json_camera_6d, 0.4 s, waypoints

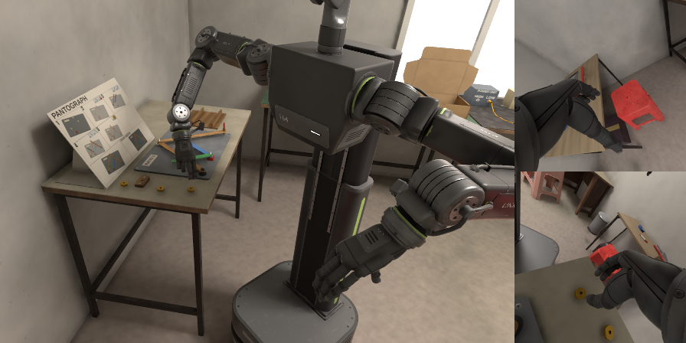R -231 6 1158, -6 85 52, 35 51 -79, 35, tips 12 16 105, 20 63 106, 5 63 105, -8 34 55, -18 33 50. L 144 175 536, -6 85 52, 98 -5 19, 81, tips 13 10 103, 18 -89 104, 3 -90 105, -11 -90 102, -24 -88 86. Base. Camera 699, 6 -85 -52
{"right": {"position": [-0.231, 0.006, 1.158], "rotation": [0.934, -0.139, 0.330, 0.354, 0.506, -0.787], "gripper": 0.035, "thumb": [0.012, 0.016, 0.105], "index": [0.020, 0.063, 0.106], "middle": [0.005, 0.063, 0.105], "ring": [-0.008, 0.034, 0.055], "little": [-0.018, 0.033, 0.050]}, "left": {"position": [0.144, 0.175, 0.536], "rotation": [-0.185, -0.523, 0.832, 0.981, -0.047, 0.189], "gripper": 0.081, "thumb": [0.013, 0.010, 0.103], "index": [0.018, -0.089, 0.104], "middle": [0.003, -0.090, 0.105], "ring": [-0.011, -0.090, 0.102], "little": [-0.024, -0.088, 0.086]}, "base": [0.000, 0.000, 0.000]}

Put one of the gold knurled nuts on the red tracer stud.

{"right": {"position": [-0.235, 0.059, 1.191], "rotation": [0.933, -0.139, 0.331, 0.354, 0.507, -0.786], "gripper": 0.035, "thumb": [0.013, 0.015, 0.105], "index": [0.020, 0.063, 0.106], "middle": [0.005, 0.063, 0.105], "ring": [-0.008, 0.033, 0.055], "little": [-0.017, 0.032, 0.049]}, "left": {"position": [0.144, 0.176, 0.536], "rotation": [-0.185, -0.523, 0.832, 0.981, -0.048, 0.189], "gripper": 0.081, "thumb": [0.013, 0.010, 0.103], "index": [0.018, -0.089, 0.104], "middle": [0.003, -0.090, 0.105], "ring": [-0.011, -0.090, 0.102], "little": [-0.024, -0.088, 0.086]}, "base": [0.000, 0.000, 0.000]}
